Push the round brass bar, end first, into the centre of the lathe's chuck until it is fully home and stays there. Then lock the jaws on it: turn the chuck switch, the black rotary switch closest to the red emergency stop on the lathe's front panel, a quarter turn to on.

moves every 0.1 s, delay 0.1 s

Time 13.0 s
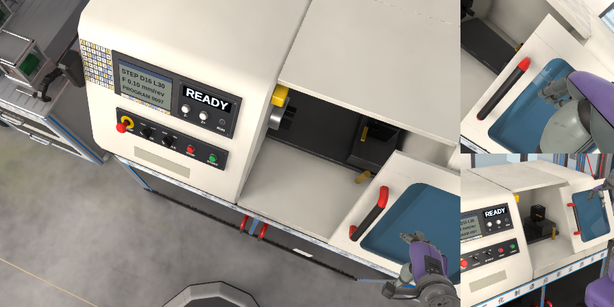C569 R598702262500600500539500592093t515490622i521603619m504605623r487605619l472601598e570663225

hold
R499501501498501503500t500504500i500497501m500496500r500496500l500498501
R497502504495502509500t500507500i500494502m500493500r500493500l500495503
R490507508490503516500t500510500i500491503m500490500r500490500l500493504
R482512511485504520500t500510500i500490503m500489500r500490500l500494503
R470517517481507518500t500511500i500489502m500489500r500489500l501493503
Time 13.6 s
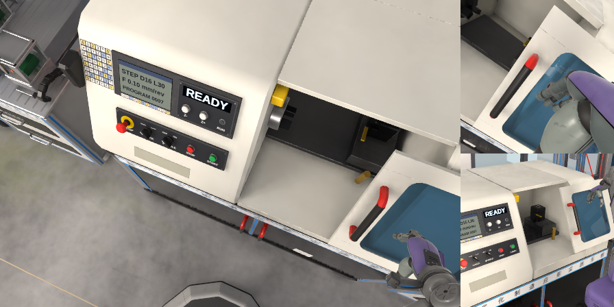C569 R593705264481597488541519589079t515500622i521594622m504595623r488595620l472595602e575662233

R460519523481511510500t500511500i500489501m500489500r500489500l501492503
R459514530489516498500t500510500i500489501m500489500r500489500l500491503
R465507536500519486500t500507500i500494500m500489500r500490500l500490503
R471508539505516479500t500506500i500495500m500495500r500496500l500492502
R473516541504510477500t500505500m500496500r500496500l500498501
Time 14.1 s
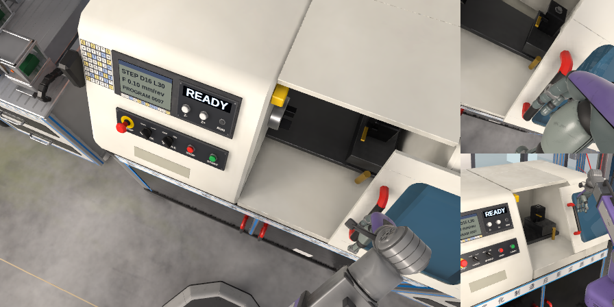C569 R576712280482596480564527572050t515514622i521580623m504579623r488580620l472581606e553666251

R477527538498504477500t500499500i500499500m500499500l500498500
R480536533490499478500t500502499i500496500m500496499
R485540527484495478500t500498500i500498500m500499500l500499500
R489541524481493478500t500502500l500499500
R495539521481491477500t500505500i500497500m500499500
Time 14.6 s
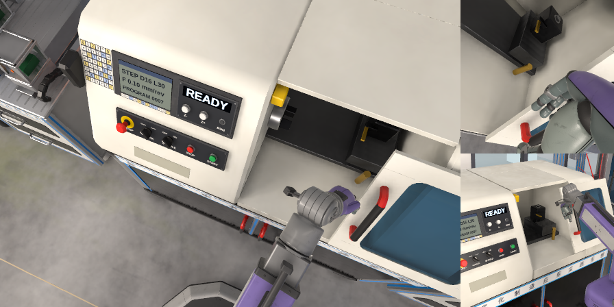C569 R568729295520591463570513570046t515515622i521577623m504576623r488578620l472580607e530685270

R499536521481490476500t501513498i500493500m500497500
R504533522482488475500t500501500i500499500m500501500
R509530525483487475500i500503500
R514529528485485475500
R519529531487483475500
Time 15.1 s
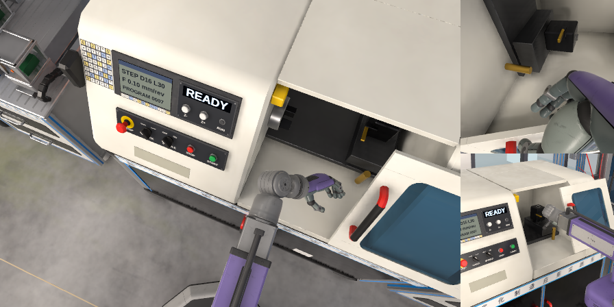C569 R572744307562558448560507580042t515519622i521576623m504577623r488577620l472579607e518710286

R524531534490480477500
R530533537492478479500
R532533534494478484500
R532532528496480490500
R529528520498483495500
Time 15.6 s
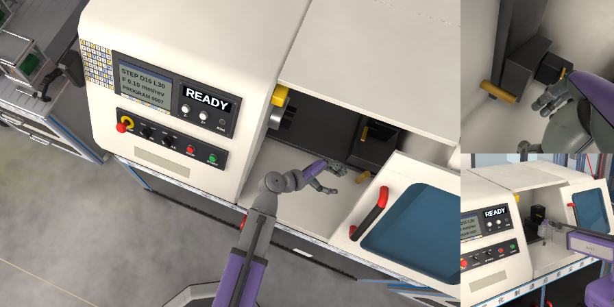C569 R586759326591527469531504595044t515518622i521577623m504577623r488577620l472579607e525736291

R525522513499487498500
R518514507500491499500
hold
hold
R501500498
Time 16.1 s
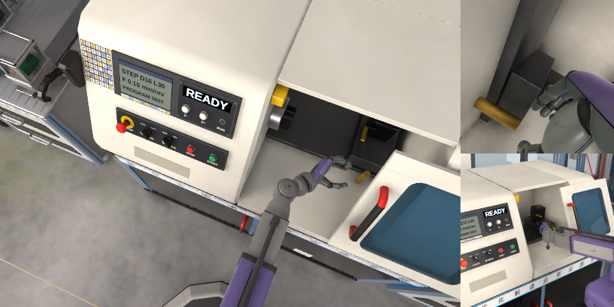C569 R593765330595525481518504598044t515518622i521577623m504577623r488577620l472579607e532742290

hold
R502500499
R507504501500498501500
R512509503500495501500
R518514504501492501500
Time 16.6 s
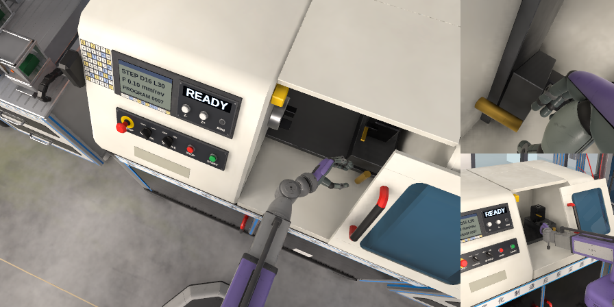C569 R596768331595526484515504599044t515518622i521577623m504577623r488577620l472579607e534743290

R522516504502491502500
R525517503502491503500
R526516501502492504500
R524513499502493504500
R520509498502495504500t500503500i500497500m500498500r500497500l500490501
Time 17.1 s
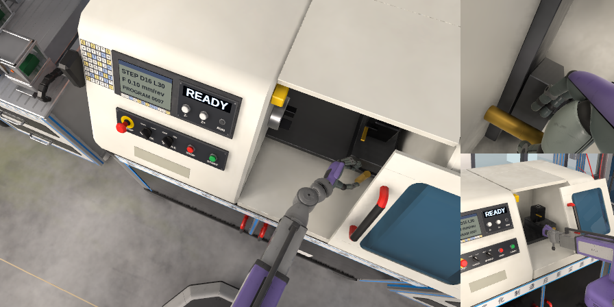C569 R608776333595531498501502600044t515518622i521577623m504577623r488577620l472579607e548749286

R515505498502496503500t500505500i500494500m500495500r500494500l500487501
R511502499t500505500m500495500
Rt500505500i500494500m500495500r500494500l500494500
R502499499t500504500i500494500m500495500r500494500l500495500
Rt500504500i500494500m500495500r500494500
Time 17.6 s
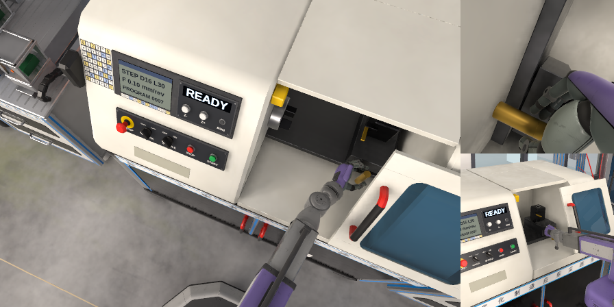C569 R613778333594533502498500600030t515525622i521569623m504570623r488569620l472565608e554750284

Rt500505500i500494500m500495500r500494500l500496500
Rt500505500i500494499m500495500r500494500l500497500
Rt500505500i500498500m500495500r500494500l500496500
Rt500501500m500495500
Rt500500499m500497500r500499499l500496500
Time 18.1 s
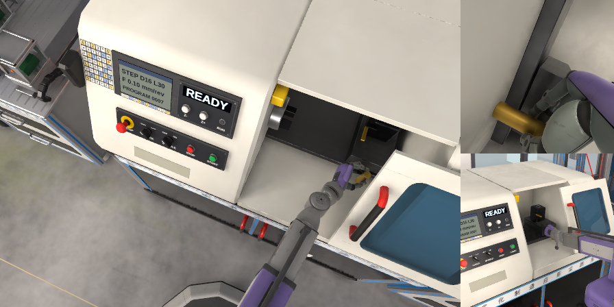C569 R613778333594533502498500600021t515528623i521564623m504564623r487562620l472559608e554750284

Rt501511497i500495499m500498499r500496499l501501500
Rt502521493i499491498m500497498
Rt502526490i499488497m500495497r500496499
Rt502524491r501495498
Ri500487497m500493498r501494498
hold
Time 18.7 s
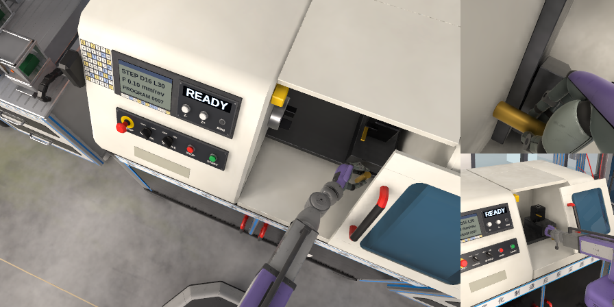C569 R613778333594533502498500600018t515530622i521563623m504563623r487562620l473560608e554750284

Rr501495498
R500498499t502524491i499488497
hold
hold
R499498499500500501500r500497499
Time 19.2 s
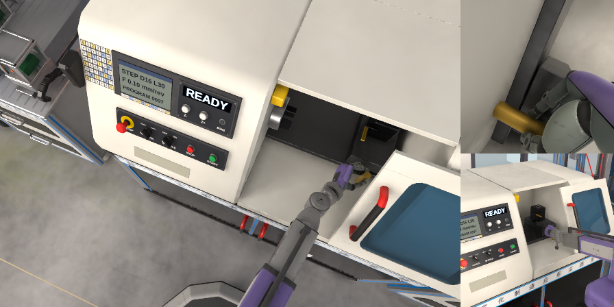C569 R613778333594533502498500600018t516529622i521562623m503562623r488561619l473560608e554750284

R494493496502500503500
R487487492504501506500
R476481487509502511500
R467477486513504517500
R467476494514506520500
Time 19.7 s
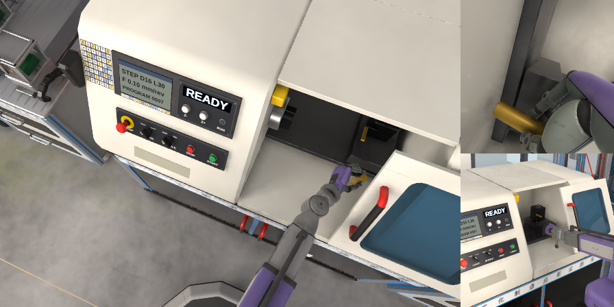C569 R604772329588547504502489599018t516529622i521562623m503562623r488561619l473560608e547742279

R472478505513507522500
R479481517511508523500
R482482526510507524500
R483483532510505524500t500524490
R484483533510504525500
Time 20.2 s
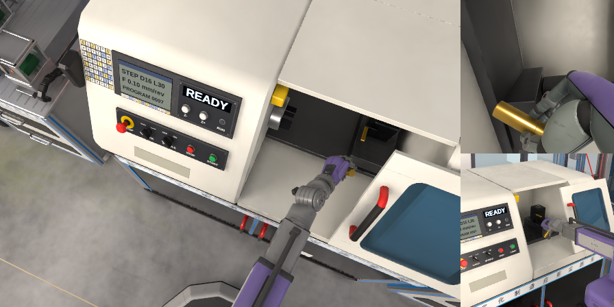C569 R592764338563577506521475594018t516529622i521562623m503562623r488560619l473560608e544727286

R483483530510502524500
R483483526511500524500
R482484520512499524500
R483485516513498524500
R483485514513497524500
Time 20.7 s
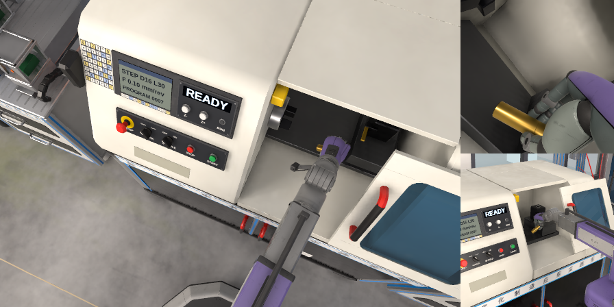C569 R581758352527594522534469589018t516529622i521562623m503562623r488561619l473560608e549717293

R484485513513496523500
R484485516513494523500
R484484520512492522500
R485484523510490519500
R487485523508490515500
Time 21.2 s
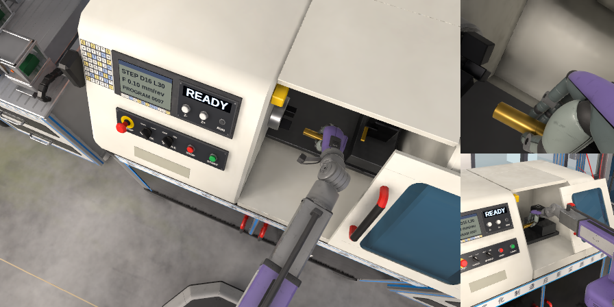C569 R571751362487590541536466587018t515529622i521562623m503562623r487561619l473560608e558715296

R490489519506492510500
R492492513503494506500
R496496505
R499497500501499501500
hold
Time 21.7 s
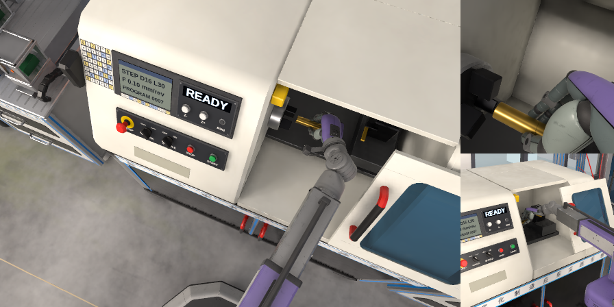C569 R567747369475586544531465588018t515529622i521562623m503562623r487561619l473560608e561715300

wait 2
R500499499
hold
R500499499
R501499498
hold
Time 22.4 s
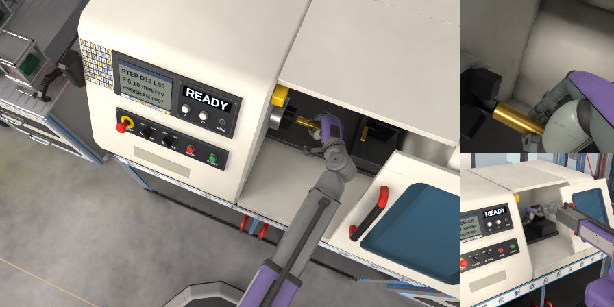C569 R567748369475586544532464588018t515529622i521562623m503562623r487561619l473560608e561715300

Rt500525490m501494497r500498500
hold
hold
R499498500i500489497r500496499
R498498501500501499500
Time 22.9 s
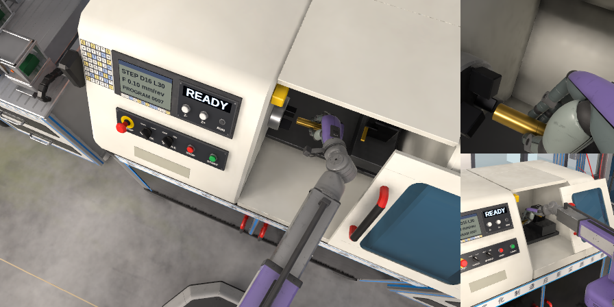C569 R568748369475586544532464588018t513529622i521562623m504563623r487562620l473560608e561715300

R497498502t503524490r501495498
R496498502
R496498502500500499500
R496498501
R495498501i499490497r500497499
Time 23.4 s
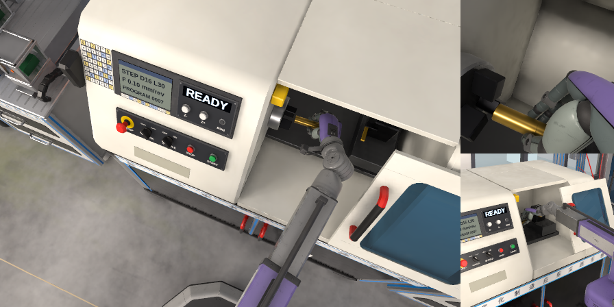C569 R566748370476587544532464588018t514529622i521562623m504562622r488561620l473560608e559715302

R495498501
R495498501
R494498501
R493498501
R501498498t505525490
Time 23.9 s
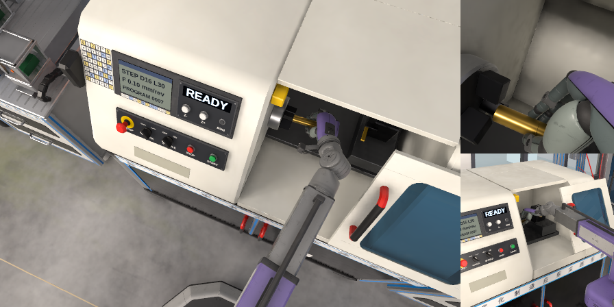C569 R564748371477587544532464588018t512529622i521562623m504563622r487562620l473560608e557715302

hold
Rt507525490
hold
R499498499
hold
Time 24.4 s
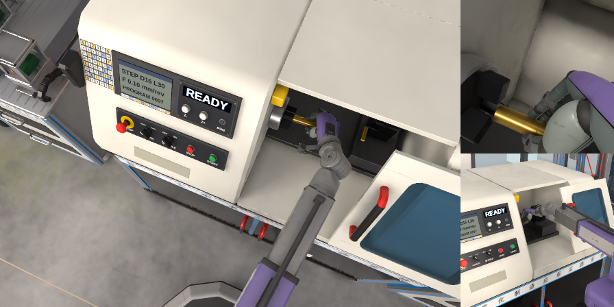C569 R565748371476587544532464588018t514529622i521562623m504562622r487561620l473560608e558715302

R500497499500501501500
R502497498500501502500
R502497497501501503500
R502498497502502503500
R502498497
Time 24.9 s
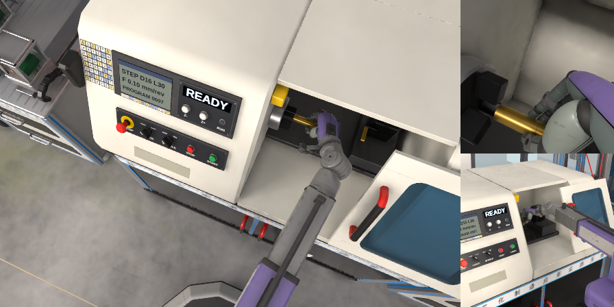C569 R565748370474586545534465587018t515529622i521562623m504562622r487560619l473560608e558715301

R501498498501501501500
hold
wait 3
R500497498
hold
hold
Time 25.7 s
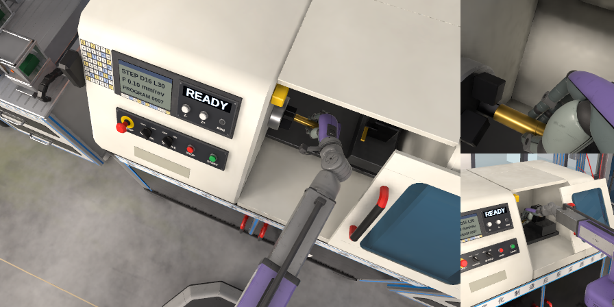C569 R565748370474585546536464586018t515529622i521562623m504562622r487560619l473560608e559716301

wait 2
R499497498
R497497498
R496498499
R495498500t505525490r500499500
R495498501500499500500
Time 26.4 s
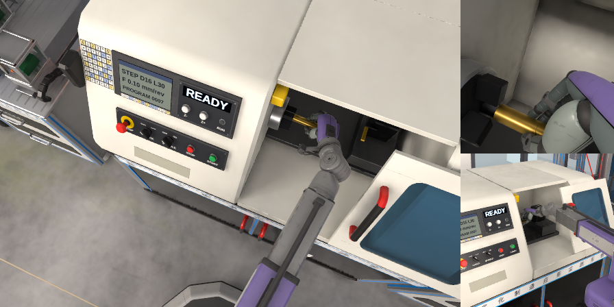C569 R564747370474585546536464586018t515529622i521562623m504562622r487560619l473560608e557716301

R495498502500498500500
R496498502500498501500
R496498502500498501500
R496499501500498500500
R496499501
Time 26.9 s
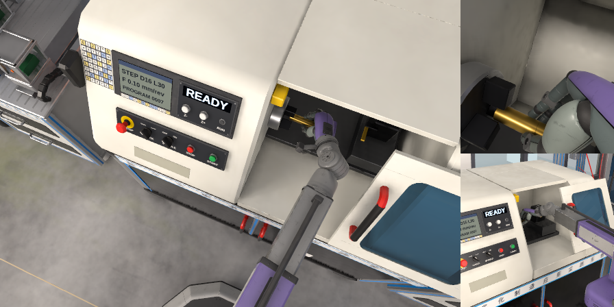C569 R562748372472585545533464588017t515529622i521562623m504562622r487560620l473560608e557716302

R496499501500499500500
R495498501
R495499501
R495498501
R495498501
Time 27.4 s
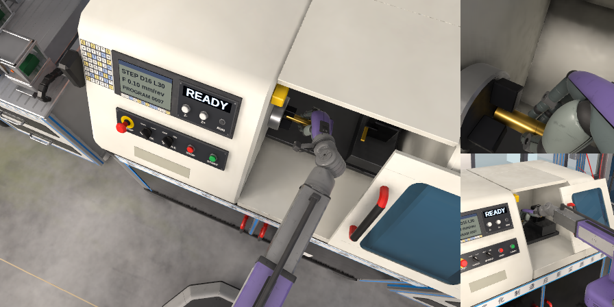C569 R559748373472585545532465588017t515529622i521562623m504562622r487560620l473560608e555716303

R495498501
R496498501
R496498500
R497498500
R497498500
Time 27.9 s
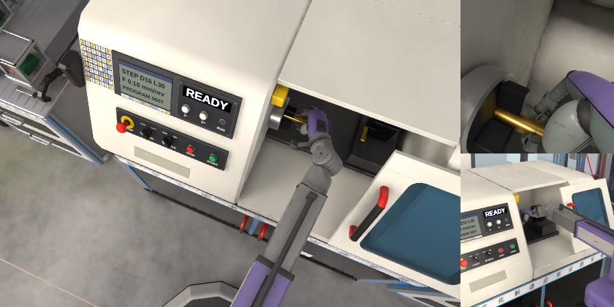C569 R557748374472585545532465588017t515529622i521562623m504562622r487560620l473560608e553716304

R496498500
R495498500
R500498499
hold
Ri500489497m500495498r500497499
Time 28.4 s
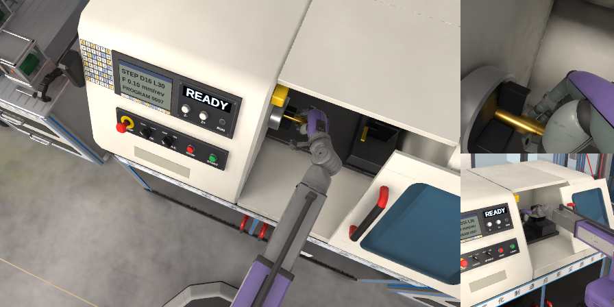C569 R557748374472585545532465588017t515529622i521562623m504562622r487561620l473560608e553716304

hold
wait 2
R499499499502500505500
R499502499504500509500t504519494i499491498m500496499r501498500
R499503499505500512500t502507498i500497499m500499499r500499500
R499503499505500512500t500499500i501500500m500500499r500501500
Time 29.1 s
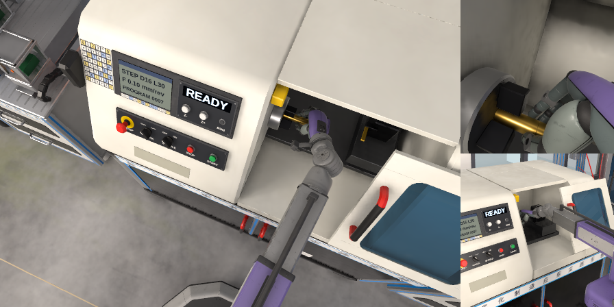C569 R557749374465581547535464587018t514530622i521563623m503563623r487561620l473560608e556719303

R499501499504500508500i500501500m500501500l500501500
R499501499502500504500t501499500r500501500l500502500
Ri500502500m500501500r500502500
R500499499t501497500i500503500m500503500r500503500l500504500
Rt500493499i500508500m500507500r500508500l500510500
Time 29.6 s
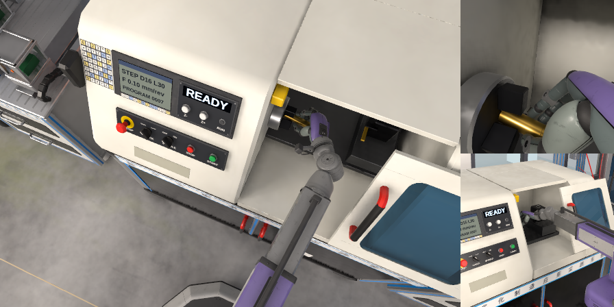C569 R556749374458575551538464585022t515527622i521564623m503565622r487563620l473562608e557722303

R501497498t500495499i500506500r500508500
R502491494501499498500t500498500l500508500
R503481487501498494500t500501500r501503499
R499465475500495486500m501500500
R492451465499491478500
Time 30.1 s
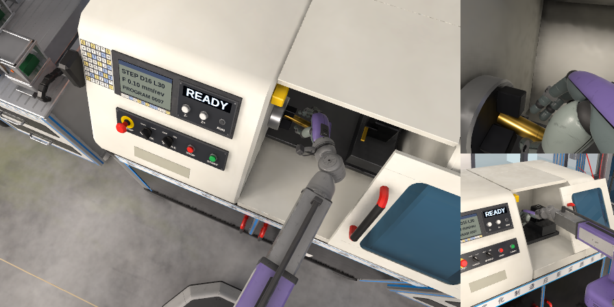C569 R557745371461577550534462586033t515523622i521571623m503571623r487571619l472573608e557715298

R484449458498489474500t500501500
R477455457496487473500
R471464457494487473500
R465471456492486473500t500501500m500499500r500499500
R459479456490486474500i500501500m500501500r500497500l500498500
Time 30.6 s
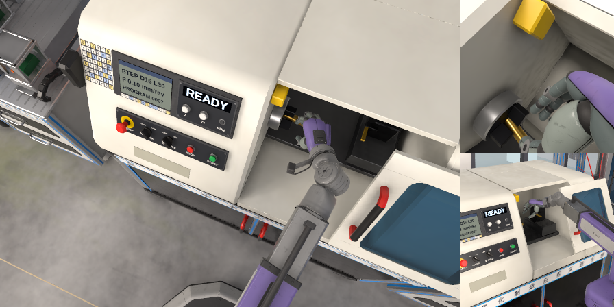C569 R548723350491591540498460591032t515524622i521571623m504571623r488572619l472573608e542691281

R454486457489485475500t501507499i500498500m500499500
R446493460488484477500t500501500i499500500r500500501l500501500
R440499465488483479500i500499500m499500500r500500501l500499500
R435504473489482482500t500507499i500497500m500498500l500499500
R432507482491482485500t500500501i501500500m500499500r500499500l500499500
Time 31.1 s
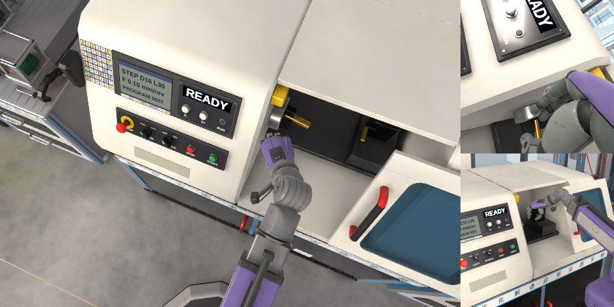C569 R523719330522594525461485591029t515526621i521570623m504570623r488570620l472572608e515682270

R430509492494481487500t500501500i500499500
R429510501497480489500t500496501
R430511509500479490500
R431512514502478490500
R432513518504477488500
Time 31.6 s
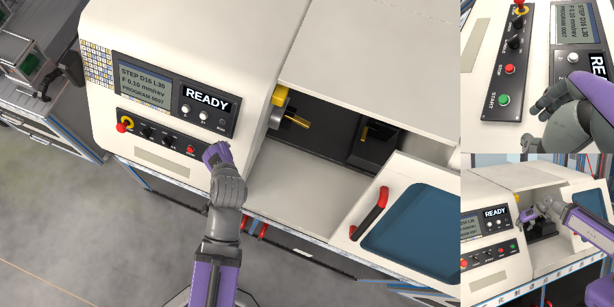C569 R489724329534589529432502573027t515527622i521569623m504569623r488569620l472571608e488684273

R433514520506477486500
R436516521507477484500
R439518520508477482500
R443519518508478480500
R447519516508479479500
